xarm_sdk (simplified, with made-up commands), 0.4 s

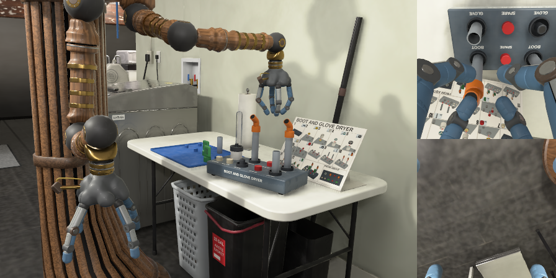R 301 -601 92, 0 0 -100, 42 91 0, 195, tips 0 -110 179, 109 0 179, 0 109 179, -109 0 179. L 713 185 343, 4 7 -100, -97 -22 -6, 43, tips 0 31 179, 31 0 179, 0 -31 179, -31 0 179. Base. Camera 720 -1440 547, -17 96 -20, 98 18 2
right.set_servo_cartesian([301.1, -601.1, 91.5, 179.9, -0.1, 155.1])
right.set_gripper_position(850)
right.move_thumb(0.0, -109.6, 178.9)
right.move_index(109.4, 0.0, 179.0)
right.move_middle(0.0, 109.4, 179.0)
right.move_ring(-109.4, 0.0, 179.0)
left.set_servo_cartesian([712.6, 184.9, 343.3, -176.8, 3.4, -77.1])
left.set_gripper_position(187)
left.move_thumb(0.0, 31.4, 178.7)
left.move_index(31.2, 0.0, 178.6)
left.move_middle(0.3, -31.1, 178.7)
left.move_ring(-31.0, -0.2, 178.5)
base.move(0.0, 0.0, 0.0)

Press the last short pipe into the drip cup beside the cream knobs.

right.set_servo_cartesian([301.0, -600.8, 91.5, 179.9, 0.0, 155.1])
left.set_servo_cartesian([666.0, 266.2, 350.3, -177.2, 3.7, -79.1])
left.set_gripper_position(188)
left.move_index(31.2, 0.0, 178.3)
left.move_middle(0.3, -31.1, 178.5)
left.move_ring(-31.8, -0.2, 178.6)
base.move(0.1, 0.1, 0.0)
